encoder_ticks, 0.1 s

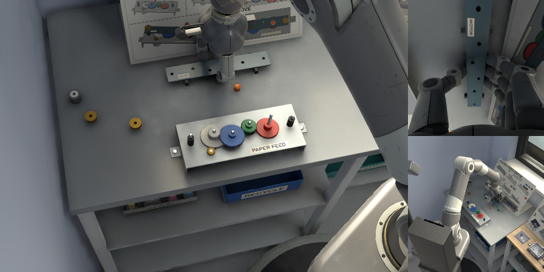R joints -5 41 -23 102 11 45 -8, 612 -124 26, 4 -2 -100, 84 -54 4, 37, tips 0 -31 176, 30 28 178, 0 29 178, -30 29 178. Torso joints 682. Base. Camera 144 446 1004, 32 -37 -87, -71 -70 4
1989,2520,1792,3205,2171,2560,1953,37,0,-31,176,30,28,178,0,29,178,-30,29,178,682,0,0,2048

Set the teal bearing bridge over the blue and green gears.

1981,2494,1781,3208,2151,2586,1954,21,0,-21,173,30,24,176,0,24,177,-30,24,177,682,0,0,2048
